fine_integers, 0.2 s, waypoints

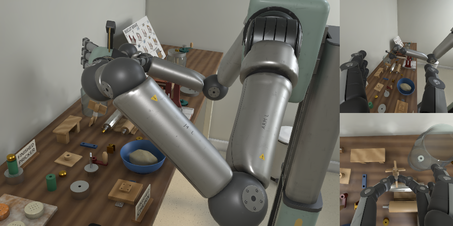R 690 -222 154, 51 0 -86, 4 -100 3, 4, tips 0 -12 144, 23 82 143, 0 10 146, -23 81 143. L 439 225 504, 29 -95 -13, -95 -27 -11, 126, tips 0 76 145, 23 -74 147, 0 -74 147, -23 -74 147. Base. Camera 114 1001 792, 19 -86 -47, -97 -25 6
69027,-22242,15397,30161,751,8220,388,0,-1166,14441,2303,8157,14290,0,992,14639,-2303,8147,14296,43869,22482,50395,14828,-12376,14229,12610,0,7574,14486,2303,-7408,14653,0,-7408,14653,-2303,-7408,14653,0,0,0

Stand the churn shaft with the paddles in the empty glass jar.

69971,-22198,18152,30154,758,8260,0,0,-684,14265,2303,8255,14277,0,312,14318,-2303,8152,14280,43824,22503,50412,14828,-12393,14235,12610,0,7576,14485,2303,-7410,14652,0,-7410,14652,-2303,-7410,14652,-60,83,3
